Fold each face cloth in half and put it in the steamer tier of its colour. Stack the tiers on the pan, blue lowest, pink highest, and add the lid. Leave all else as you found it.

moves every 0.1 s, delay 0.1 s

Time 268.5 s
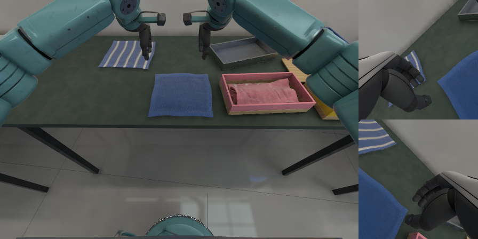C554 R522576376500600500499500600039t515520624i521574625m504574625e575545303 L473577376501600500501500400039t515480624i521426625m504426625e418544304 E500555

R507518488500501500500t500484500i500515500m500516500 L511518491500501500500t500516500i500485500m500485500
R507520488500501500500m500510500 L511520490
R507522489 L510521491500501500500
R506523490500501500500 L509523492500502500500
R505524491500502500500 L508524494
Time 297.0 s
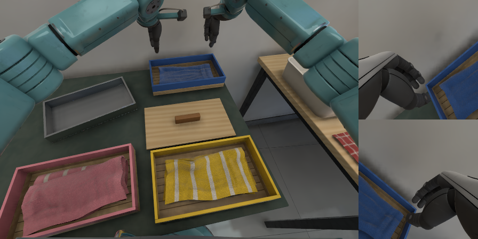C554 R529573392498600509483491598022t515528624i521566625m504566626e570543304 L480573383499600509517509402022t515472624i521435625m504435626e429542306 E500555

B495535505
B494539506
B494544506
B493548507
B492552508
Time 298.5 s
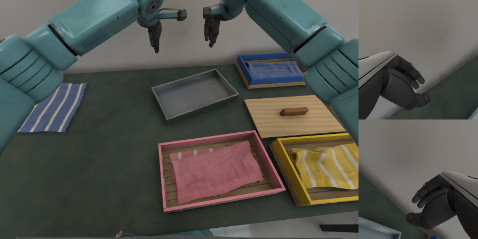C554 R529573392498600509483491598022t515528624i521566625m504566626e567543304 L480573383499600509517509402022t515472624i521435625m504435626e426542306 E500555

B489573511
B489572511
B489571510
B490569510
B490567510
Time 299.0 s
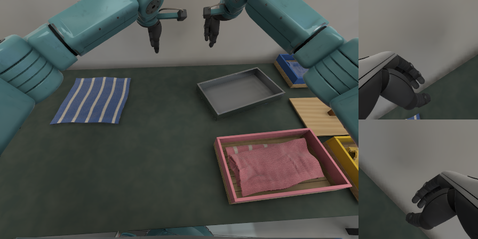C554 R529573392498600509483491598022t515528624i521566625m504566626e568543304 L480573383499600509517509402022t515472624i521435625m504435626e427542306 E500555

B490565509
B490563509
B491560509
B492556508
B493552507
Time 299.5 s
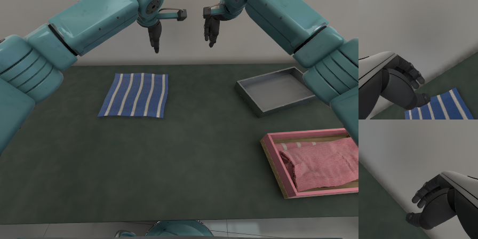C554 R529573392498600509483491598022t515528624i521566625m504566626e569543304 L480573383499600509517509402022t515472624i521435625m504435626e428542306 E500555

B493548507
B493544507
B494540506
B495535505
B496529504
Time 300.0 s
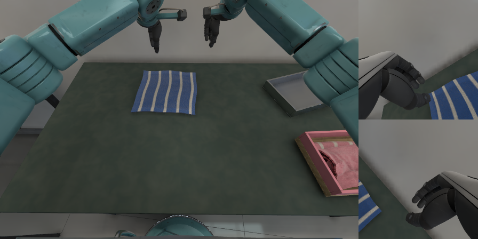C554 R529573392498600509483491598022t515528624i521566625m504566626e570543304 L480573383499600509517509402022t515472624i521435625m504435626e429542306 E500555

B496524503
B497519503
B498514502
B499508501
hold
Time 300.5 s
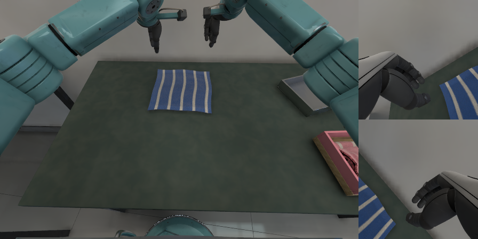C554 R529573392498600509483491598022t515528624i521566625m504566626e572543304 L480573383499600509517509402022t515472624i521435625m504435626e431542306 E500555

hold
hold
hold
R500501499t500499500 L500501500t500501500i500499500
R500504493500502500500t500494500i500506500m500506500 L501505498499502500500t500506500i500494500m500494500
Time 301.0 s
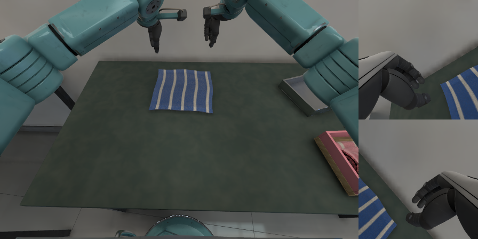C554 R529573392498600509483491598022t515528624i521566625m504566626e572543304 L480573383499600509517509402022t515472624i521435625m504435626e431542306 E500555

R500508487499503500500t500488500i500512500m500512500 L502510495499503500500t500512500i500488500m500488500
R500511483498504500500t500484500i500516500m500515500 L502514494499505500500t500516500i500484500m500485500
R500514481498505500500t500482500i500518500m500516500 L503517493498506500500t500518500i500482500m500484500
R500516479498506500500t500486500i500513500m500513500 L503520493497506500500t500514500i500486500m500486500
R500518479498506500500i500508500 L503521493497506500500i500492500
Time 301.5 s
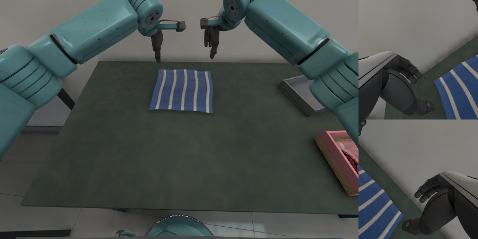C554 R529579383499600507491493599062t515508625i521586625m504585626e578549301 L481580380499600506508506401062t515492625i521414626m504415626e428546306 E500555

R500520480497506499500 L503522493498507500500
R500522481497507499500 L503523494498508500500
R500524485497507500500 L502524495497508500500
R500524488497507500500 L502524496497507500500
R500525492497507500500 L500524498498506500500
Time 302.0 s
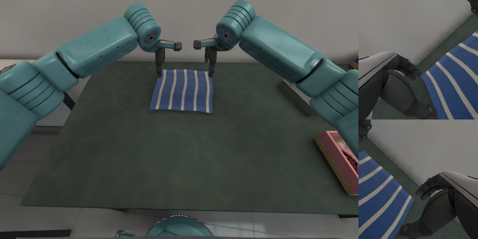C554 R529591374500600502504498600069t515504624i521589625m504589626e581556299 L482593377500600502495502400069t515495624i521411626m504411626e426553304 E500555

R499524495498506500500e497508498 L500525500498504500500
R500525498e498508498 L500524500499502499500
R500524500e499509498 L501522500
R500524500 L499520500500500500500
R500522500 L500519500e501505499
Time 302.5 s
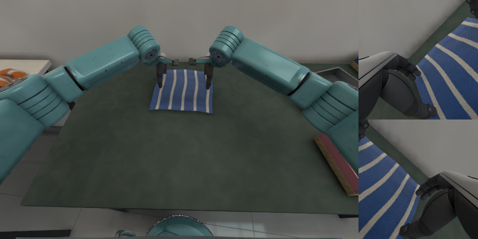C554 R529602372500600500509500600069t515504624i521589625m504589626e580560298 L483604377500600500491500400070t515495624i521411626m504411626e426558303 E500555

R500520500 L500516500
R500516500 L500513500
R500510500 L500508500
hold
hold
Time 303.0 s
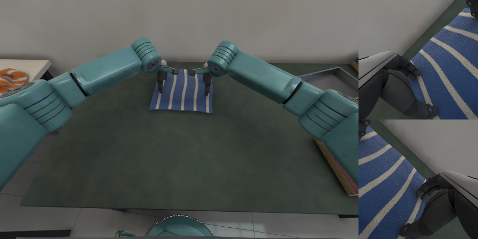C554 R529611372500600500509500600069t515504624i521589625m504589626e580564297 L482610377500600500491500400070t515495624i521411626m504411626e426560302 E500555

L500500500
hold
hold
hold
R501499500 L501500500
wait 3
R500501500 L500501500
R500502500 L500502500
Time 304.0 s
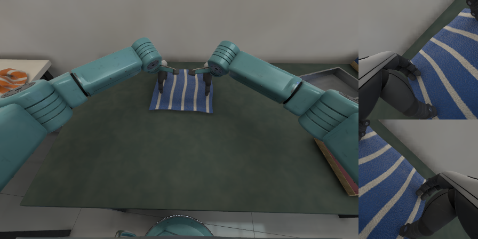C554 R529610372500600500509500600069t515504624i521589625m504589626e580564297 L483611377500600500491500400070t515495624i521411626m504411626e427560302 E500555

R500503500 L500503500
R500504500 L500504500
R500504500 L500504500
R500503500 L500503500
R500503500 L500503500
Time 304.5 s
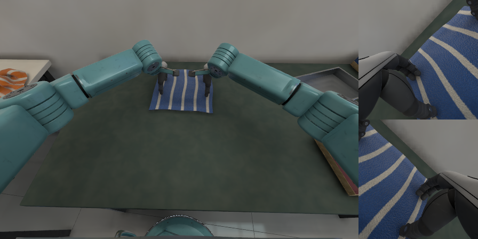C554 R529612373500600500509500600069t515504624i521589625m504589626e580565296 L483612377500600500491500400070t515495624i521411626m504411626e427561302 E500555

R500504500 L500503500
R500504500 L500504500
R500504500m500501500 L500504500
R500504500
L500504500m501500500
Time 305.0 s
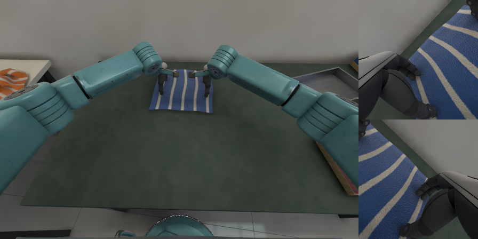C554 R529613373500600501509499600069t515504624i521589625m504589625e580565296 L483613377500600501491501400070t515496624i521411626m504411625e427562302 E500555

Lt501500500
Li500499500
R500504500
Rm501501500
hold
Rt500505500i500495500m500495500 Lt500495500i500504500m500505500
hold
Li500504500
Rt500505500i500495500m500495500 Lt500495500i500505500m500505500
R500504499t500505500i500495500 Lt500495500m500505500
Rt500505500i500495500m500495500 L500504499t500495500i500505500m500505500
Rt500505500i500495500m500495500 Lt500495500i500505500m500505500
R500505499t500506500i500495500 L500505499i500505500m500505500
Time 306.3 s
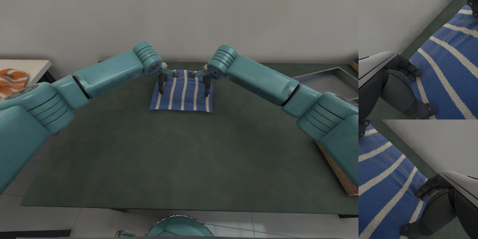C554 R529613373500600501509499600063t515506624i521583625m504587625e579566296 L483613377500600501491501400063t515493624i521415625m504414625e427562302 E500555

Ri500495500m500495500 Lt501495500i500505500m500505500
Rt500501500i500495500m500499500 Li500505500m500505500
Ri500495500 Lt501495500i500505500m500505500
Ri500495500 L500504499t501494500m500501500
Ri500495500 Lt500499500i500505500
Ri500495500
R500504499i500494499 L500505500i500505500
Li500505500
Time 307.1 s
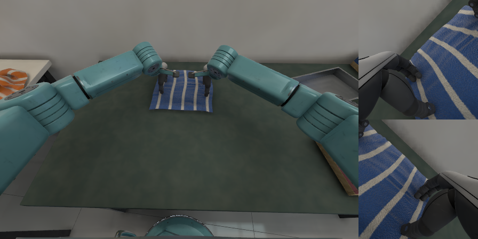C554 R529613373500600501509499600060t514507624i521578626m504586625e579566296 L483613377500600501491501400058t515491624i521420626m504415625e427562302 E500555

Li500505500
Ri500496500 L500504499i500505500
R500505500 Li500506500
Ri500496500
Ri500496500 Li500506499
Ri500495500 L500505499t501498500i500503499
Lt501491500i500507499m500503500
R500504499i500495500m500501500 Lt501484499i500510498m500505499
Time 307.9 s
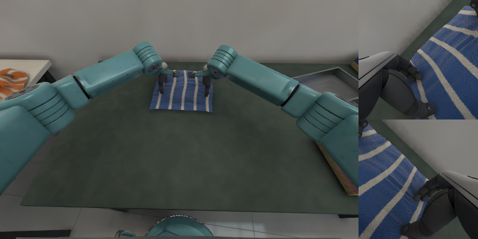C554 R529613373500600501509499600057t514506624i521571626m504585625e579566296 L483613377500600501491501400057t515491624i521424625m504416625e427562302 E500555

Ri500494499 Lt502479498i500513498m500507499
R500505499t501501500i500493499 Lt502481498i500513498m500508499
Rt501503500i500497499m500500501 Lt502483497i500512498m500507499
Rt501510500i500494498m500497500 Lt501487497i500509498m500508499
Rt501517499i500490497m500495500 Lt500489498i500508499m500508500
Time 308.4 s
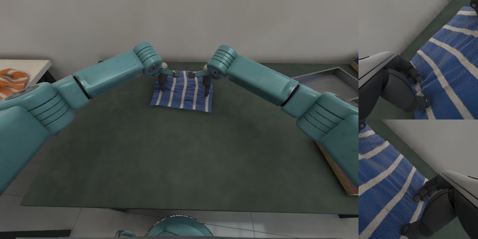C554 R529613373500600501509499600055t514506624i521569626m504585625e579566296 L483613377500600500491500400026t516472623i521438623m504423624e427562302 E500555

Rt502522499i500487497m501493500 Li500507499m500507500
Rt502520498i500489498m501493500 L499504499t500494499i500507499m500507500
Rt501517497i499492498m500491499 L499505499t500494498i499507498m500508499
Rt501514497i499493499m500490499 Lt500493498i499507498
Rt501511498i500494499m500490499 Li499507498m500507499
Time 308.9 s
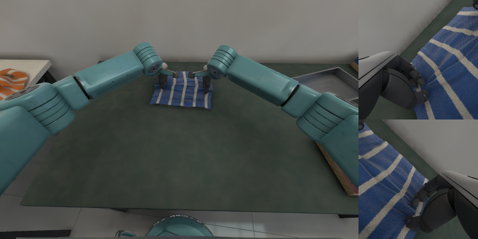C554 R529613373500600501509499600026t516526623i521554622m504581625e579566296 L483613377500600501491501400012t516464621i521444623m504431624e427562302 E500555

Rt500507499i500494500m500490499 Lt501493498
Rt500506499i500495499m500490499 Lt501492498i500508498m501506499
Rt500507499i500494499m500491499 L499505499
R501505499t500508498i500493498m500491499 Lt501491498i500509498m500505500
Rt500509498m500493499 L499506498t501490497
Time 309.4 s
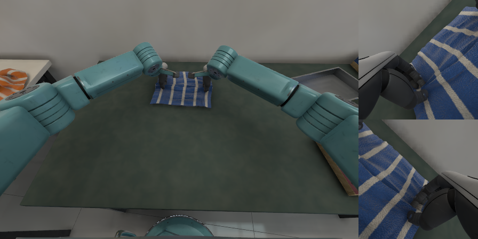C554 R529613373500600501509499600013t516532622i521550623m504572624e579566296 L483613377500600501491501400009t516464622i521445624m505436624e427562302 E500555

Rt500510497i499492497m500493499 Li499509497m500504499
R500505499i499491497 L499506498t501489497i499510497m500505499
Rt500511497m500495500
Ri499490497
Rt500512497i498490497m500496500 L499506499t501487496i500512496m500503500
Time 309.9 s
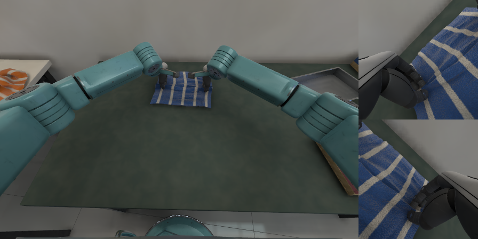C554 R529613373500600501509499600010t516532623i522549624m504566624e579566296 L483613377501600501491501400006t516464623i520445625m504441623e427562302 E500555

Rt501513496i498489496m500495499
Rt501514496i498489496m500495499 L499505499i499513496
R501505499t501515496i499488495m500495499 Lt501486495m500502499
Lt501485495i499513495m500502499
Rt501516495i497487494m500496499 Li499514495m500503499
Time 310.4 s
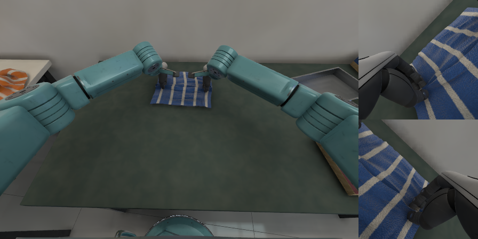C554 R529613373499600501509499600007t516533623i524547625m504562624e579566296 L483613378501600501491501400005t516464623i520446625m504443623e427562302 E500555

Ri494489495
Rt501516495
Rm500497500 L499506498t502483495
Lt502483494
L498505498i500514494m500502500
R502504500t502517495i496488494 Lt502483494i500515494
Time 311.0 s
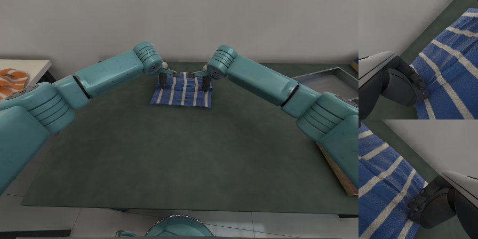C554 R529613373499600501509499600005t515533623i523547625m504559624e579566296 L483613377501600501491501400004t515464624i520446626m504444623e427562302 E500555

hold
Rm500497499 L499506499
R501505500 Li499515494m500502499
Ri494488495
hold
hold
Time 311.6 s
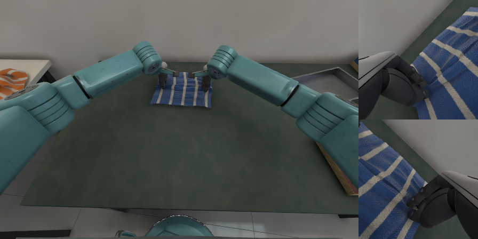C554 R529613373499600501509500600003t515534623i525547625m504558624e579566296 L483613378500600501491501400003t517464624i522447626m504445623e427562302 E500555

R501503500 L500503499
R501501500t502517495 L500501499
R501498500499501499500 L500499499
R501495500 L500495499
R501492500m500497499 L500492499
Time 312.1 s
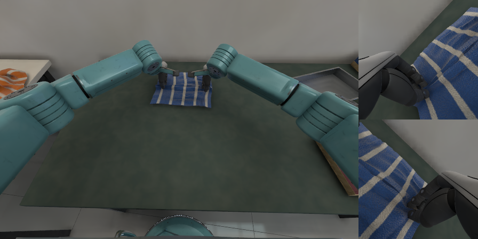C554 R529612372500600500510500600003t515535624i525547625m504558624e579565296 L483612377500600500491500400003t517464624i523447626m504445623e427561302 E500555

R501489500 L500489500499501501500
R500488500t502517494 L500489500
R500488500 L500488501
R500487500 L500487500
R500485500 L500485500
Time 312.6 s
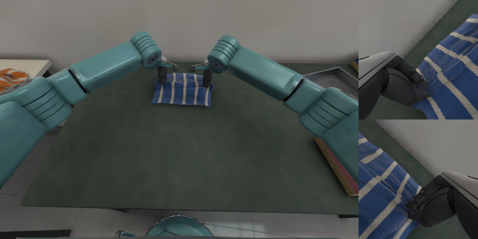C554 R529606372500600500510500600002t514535624i525547625m504557623e580563297 L483605377499600499490499400003t517464624i523447626m504445623e427558303 E500555

R500483500 L500483500
R500483500 L500483500
R500489500 L500489500
hold
hold
